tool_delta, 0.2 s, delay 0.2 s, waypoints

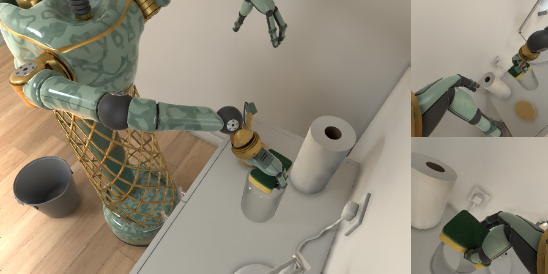R 146 649 360, 11 99 13, 77 0 -64, 43, tips 13 11 104, 18 67 105, 4 67 105. L 111 423 588, 0 100 0, -86 0 52, 81, tips 13 10 103, 18 -89 104, 3 -89 105. Camera 848, 0 81 59, 100 0 0

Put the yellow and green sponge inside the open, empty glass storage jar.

R496503520500500500485t500505499i500498500m500498500 L501500500500500500500
